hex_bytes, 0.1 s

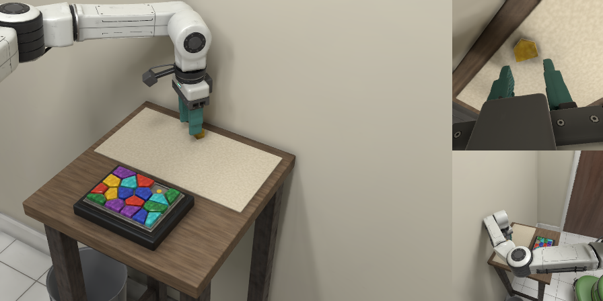R -48 789 1073, 1 100 2, 44 2 -90, 42. Base. Camera 836, 3 63 78, 100 -4 0

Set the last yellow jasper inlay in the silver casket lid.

8017FE82F7FF80080F8E7800800800
